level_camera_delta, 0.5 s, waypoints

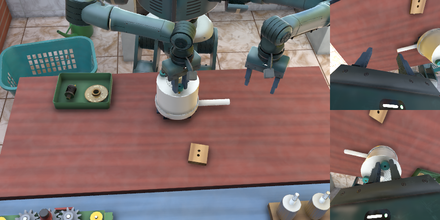R 56 865 787, -1 100 0, -86 0 -51, 24. L 299 827 762, 1 100 0, -90 1 43, 70. Base. Camera 1053, 1 78 62, 100 -1 0

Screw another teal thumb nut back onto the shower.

R501512500501476500492 L500500500
